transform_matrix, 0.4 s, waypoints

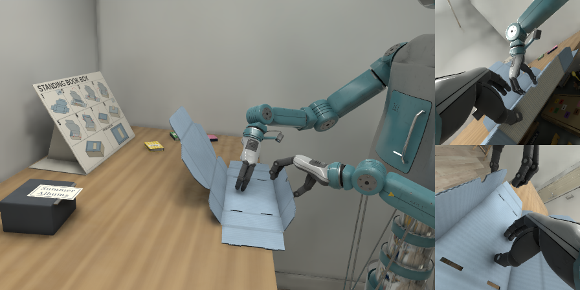R 531 -41 18, 18 -2 -98, 14 99 1, 46, tips 15 16 125, 20 77 125, 4 77 126. L 429 65 75, 53 -31 -79, -68 40 -61, 53, tips 15 -10 124, 21 -77 125, 4 -77 125. Base. Camera 601 870 439, 2 -95 -32, -100 -5 8
right matrix: -0.972 0.145 0.184 0.531 0.144 0.989 -0.016 -0.041 -0.184 0.011 -0.983 0.018; gripper: 0.046; thumb: 0.015 0.016 0.125; index: 0.020 0.077 0.125; middle: 0.004 0.077 0.126
left matrix: -0.502 -0.684 0.528 0.429 -0.865 0.395 -0.310 0.065 0.004 -0.613 -0.790 0.075; gripper: 0.053; thumb: 0.015 -0.010 0.124; index: 0.021 -0.077 0.125; middle: 0.004 -0.077 0.125
base: 0.000 0.000 0.000

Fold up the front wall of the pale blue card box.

right matrix: -0.975 0.142 0.173 0.529 0.142 0.990 -0.017 -0.043 -0.173 0.008 -0.985 0.007; gripper: 0.047; thumb: 0.016 0.016 0.125; index: 0.022 0.080 0.126
left matrix: -0.502 -0.685 0.528 0.475 -0.865 0.396 -0.309 0.065 0.003 -0.612 -0.791 0.068; gripper: 0.033; thumb: 0.015 -0.023 0.123; index: 0.021 -0.078 0.125
